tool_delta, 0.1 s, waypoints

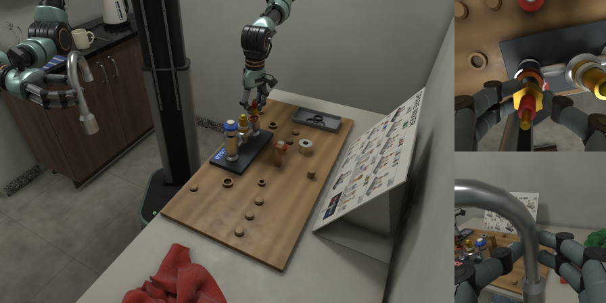R -352 350 640, 97 17 -18, -19 0 -98, 13, tips 0 -15 144, 12 15 145, -12 14 145. L 71 576 924, 0 100 1, -71 0 -70, 20, tips 0 18 144, 12 -18 146, -12 -20 146. Base. Camera 717, -2 64 77, 100 3 0

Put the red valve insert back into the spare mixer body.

R500500500500500500487t500531482i500471485m500470484 L501501515503500500485t500466480i500529486m500531485 B500500500
